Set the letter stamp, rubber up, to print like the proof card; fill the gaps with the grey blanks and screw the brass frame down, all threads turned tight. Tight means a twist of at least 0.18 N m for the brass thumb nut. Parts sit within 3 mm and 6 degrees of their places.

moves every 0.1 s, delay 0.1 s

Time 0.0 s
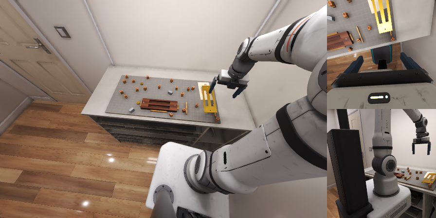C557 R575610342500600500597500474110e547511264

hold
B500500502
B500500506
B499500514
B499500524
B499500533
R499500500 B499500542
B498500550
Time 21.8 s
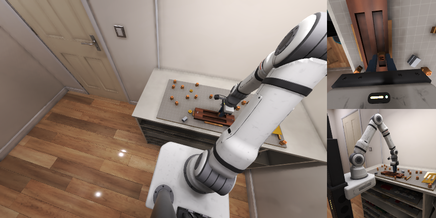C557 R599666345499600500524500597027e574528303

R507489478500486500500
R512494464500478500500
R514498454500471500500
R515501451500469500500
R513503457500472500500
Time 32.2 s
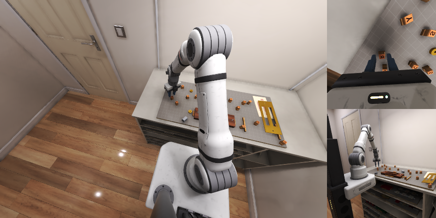C557 R516666388500600500588500548032e529540325

R501507499
R501510499
R501511498499499500500
R501511499
R501508500
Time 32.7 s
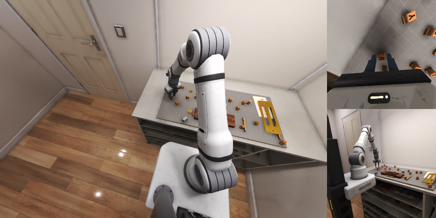C557 R516671387500600499587500548032e529542328

R500505500
hold
R500501500
R500500500501500500468
hold
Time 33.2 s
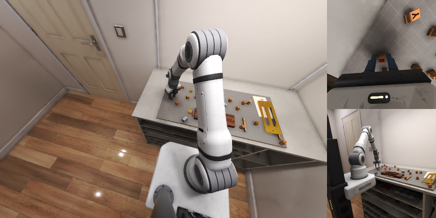C557 R516673387500600499587500548032e529543328

hold
hold
hold
hold
hold
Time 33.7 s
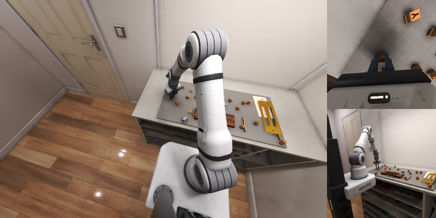C557 R516673387500600500587500548018e529543328

hold
R500497500
R500493500
R500486500
R501481499
R503477498500499500500
R508477495499498500500
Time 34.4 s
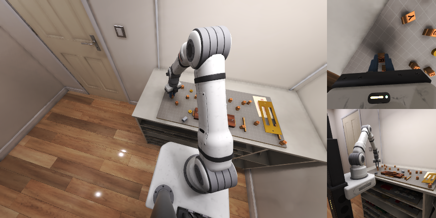C557 R517667387500600500587500549018e530539324

R519481490499494500500
R531486484500490500500
R544493477500486500500
R553497472500484500500
R558500469500482500500
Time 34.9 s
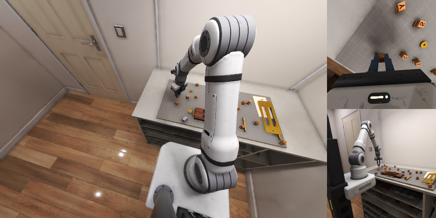C557 R532659379499600500578501563018e540531316

R560500468500481500500
R560500468500481499500
R560500469500482499500
R560500469499481499500
R560500469499481499500
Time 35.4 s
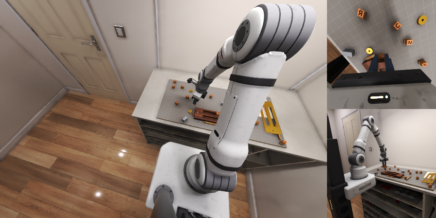C557 R563659362499600500553501585018e555525307

R556500470500482499500
R550500473500484499500
R539503480500488499500
R526507487500492499500
R513511494
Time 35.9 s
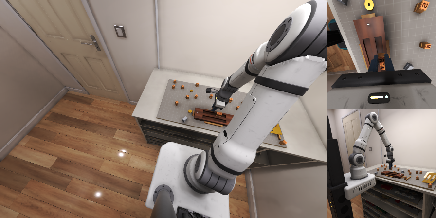C557 R588660349499600500528500596018e566525302

R505512498500498500500
R501510500
R500506500
R500503500
R500502500
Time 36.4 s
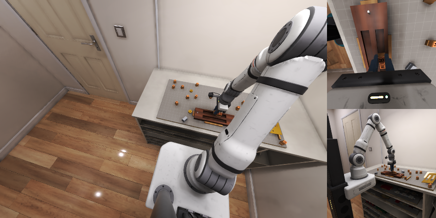C557 R590665348499600500525500597018e569527305

hold
hold
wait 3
R500501499
R502503499
R502504499
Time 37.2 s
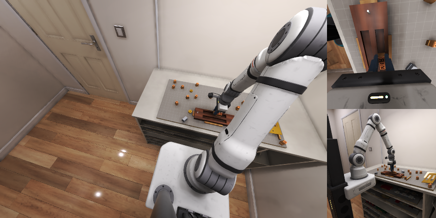C557 R590666348499600500525500597018e569527305

R502505500
R501505500
R501505500
R500505500
R500506500
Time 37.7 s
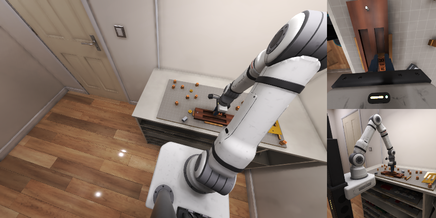C557 R591669348499600500525500597018e571529307

R500505500
hold
hold
R500501499500500500510
R500501499500500500508
hold
